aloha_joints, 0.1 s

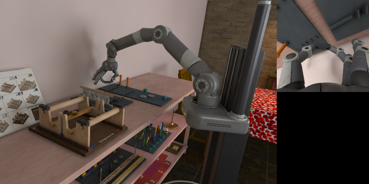R joints 39 50 8 63 -35 60 -68, 677 -476 101, 15 -28 -95, 89 46 1, 46, tips 0 -36 175, 30 99 175, 0 33 177, -30 97 176. Torso joints 720. Base. Camera 374 1137 543, 4 -95 -30, -99 -6 9
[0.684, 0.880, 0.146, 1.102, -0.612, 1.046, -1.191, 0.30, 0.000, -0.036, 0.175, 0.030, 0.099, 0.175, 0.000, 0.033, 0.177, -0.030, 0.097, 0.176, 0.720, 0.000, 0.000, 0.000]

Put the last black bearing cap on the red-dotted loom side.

[0.588, 0.818, 0.099, 1.165, -0.624, 1.094, -1.031, 0.20, 0.000, -0.006, 0.165, 0.030, 0.098, 0.175, 0.000, -0.011, 0.159, -0.030, 0.098, 0.175, 0.720, 0.000, 0.000, 0.000]
